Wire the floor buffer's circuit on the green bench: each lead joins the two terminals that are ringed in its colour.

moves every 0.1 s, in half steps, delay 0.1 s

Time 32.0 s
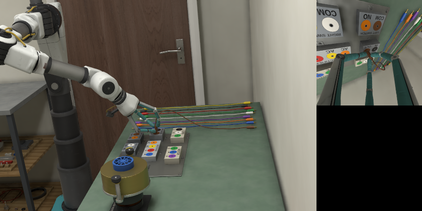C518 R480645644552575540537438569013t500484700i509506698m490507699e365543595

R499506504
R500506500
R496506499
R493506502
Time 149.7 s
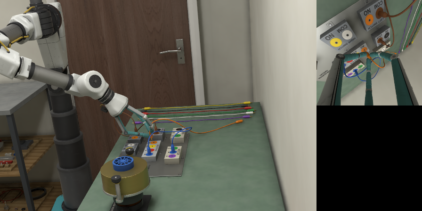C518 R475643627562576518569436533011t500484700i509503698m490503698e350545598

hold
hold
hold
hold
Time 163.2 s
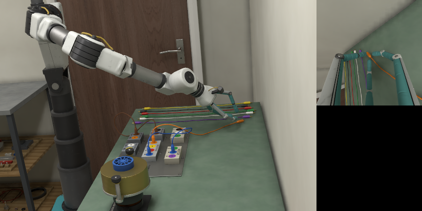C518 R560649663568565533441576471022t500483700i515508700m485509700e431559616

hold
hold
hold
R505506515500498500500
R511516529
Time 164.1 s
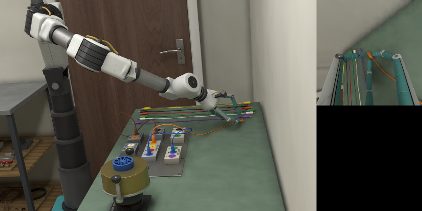C518 R564654668568564535443576470022t500483700i515508700m485509700e435564621

R500518508500500500500
hold
Ri500503500
Rm498503501
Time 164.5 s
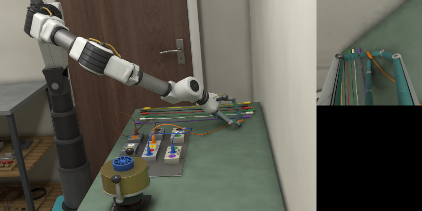C518 R565657670568564535443577470019t500483700i515506699m486506699e437567623

Ri500504501m498504501
Ri500505501m498505501
Rt500502500i484495495m516494495
hold
Ri489495497m512495496
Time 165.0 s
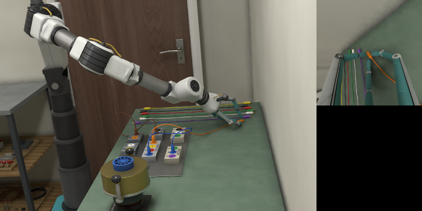C518 R565658670568564535443577470015t500483700i512505698m488505698e437567623

Ri493501499m509501498
Ri493502499
hold
hold
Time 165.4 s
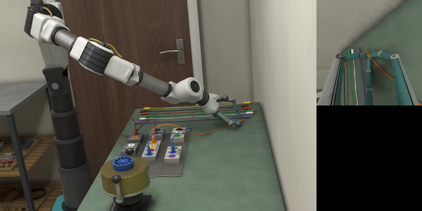C518 R565658670568564535443577470010t500485700i509503698m492503697e437567624

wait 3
R496492502
R496484502
R497472503
R496466504
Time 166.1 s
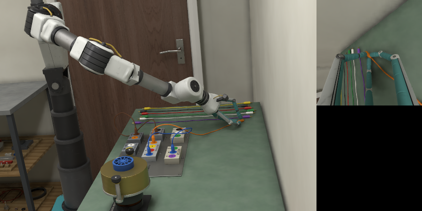C518 R565658670568565535443576470010t500485700i509504698m492504698e437567623

R496466504
R496470504
hold
hold
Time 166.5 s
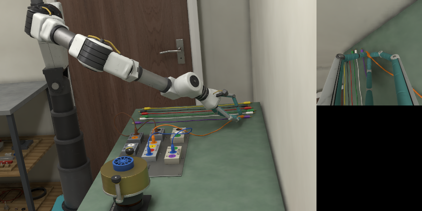C518 R565653670568564535443576470010t500485700i510504698m492504698e436564621

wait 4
R496496504
hold
hold
hold
R492474503
R486446503500502500500
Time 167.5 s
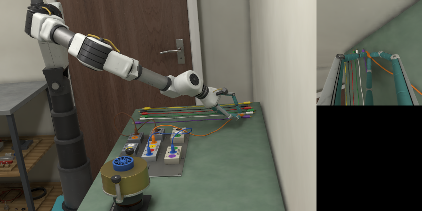C518 R565652670568564535443576470010t500485700i510504698m492504698e436563621

R480412504497516506500
R475390507495532514500
R470376505492546520500
R463376504493554526500
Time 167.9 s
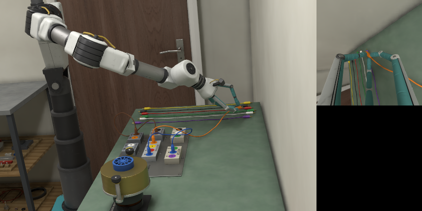C518 R562641670568567529438574474010t500485700i510504698m492504698e432559617

R449392499493560531500
R436410496496564534500
R425434490499566537500
R416454488503566538500
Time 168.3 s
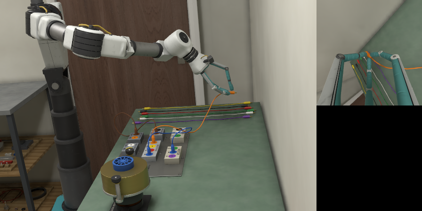C518 R555623668562578505422562495010t500485700i510504698m492504698e433551616

R413472485506568538500
R412484484510568539500
R413492482513570539500
R414496481517570538500
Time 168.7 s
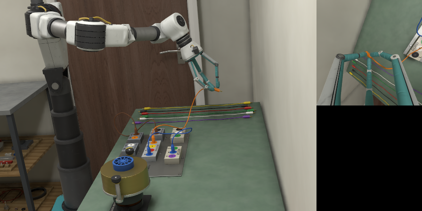C518 R540618664543589487415545529010t500485700i510504698m492504698e436546617

R416496479521570536500
R416496479525568532500
R416494477528568529500
R415496474531570526500
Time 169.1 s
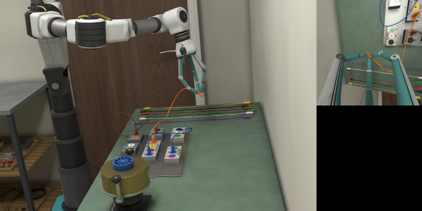C518 R524618660518597486428522565010t500485700i510504698m492504698e436544617

R415496474532570524500
R414498472535568521500e432492453
R411498472537568515500
R407498471539568511500
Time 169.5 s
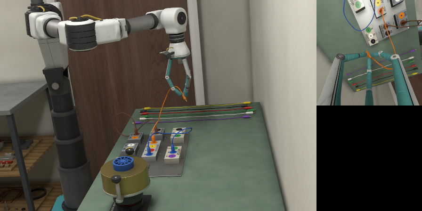C518 R509618656501600501458499591010t500485700i510504698m492504698e427544611

R404496471540568507500
R401498471540566504500
R398500472541566500500
R396500472539564496500
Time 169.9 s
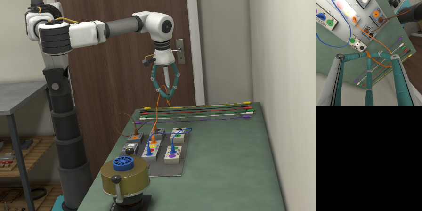C518 R494618652501597524496476597010t500485700i510504698m492504698e407543601

R388500471539562493500
R384502472538562489500
R381512472535560486500
R382528475533556484500
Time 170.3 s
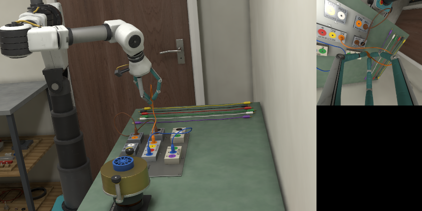C518 R477618648517589542529454584010t500485700i510504698m492504698e376540595

R393560477529544483500e345470529
R414588481525532485500e399484524
R446604488515518489500e458502510
R473604494
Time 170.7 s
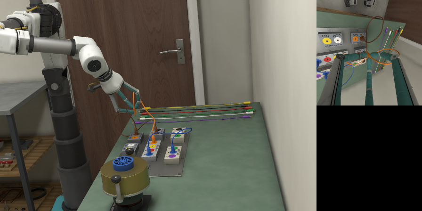C518 R460626644538578550545437564010t500485700i510504698m492504698e348534599

R490586499501502499500
R499560501
R499532501
R497514503
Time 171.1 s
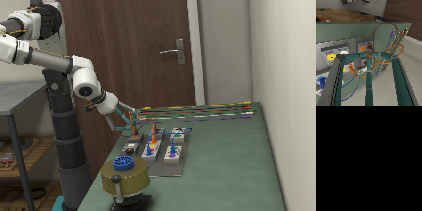C518 R457641643542575551546434560010t500485700i510504698m492504698e350535598

hold
hold
hold
hold
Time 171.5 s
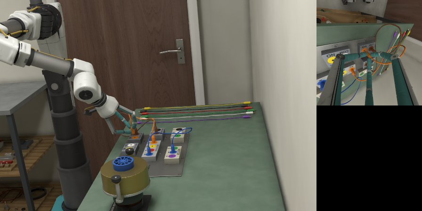C518 R457643643542575551546434560010t500485700i510504698m492504698e351535598

hold
hold
hold
R503498503
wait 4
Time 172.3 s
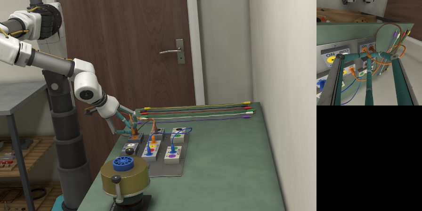C518 R458643643542575551546434560010t500485700i510504698m492504698e352535597

R500500503501500501500
R503504503503500500500
R504508504
R504508504501500501500
R503506503
